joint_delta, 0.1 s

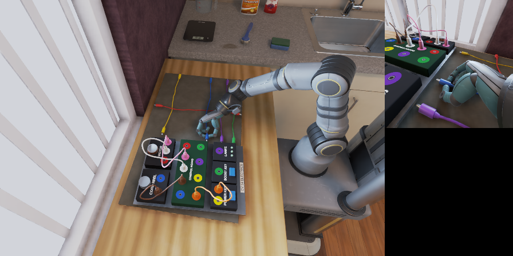R joints -7 14 -32 122 79 54 -67, 467 0 908, -2 63 -78, 100 4 0, 3, tips 15 27 91, 16 49 92, 5 37 62. Torso joints 467. Base. Camera 448 507 1623, 9 -61 -79, -99 -14 -1

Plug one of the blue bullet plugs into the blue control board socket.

R500501500500501500499497t501511495i502488494m500500498
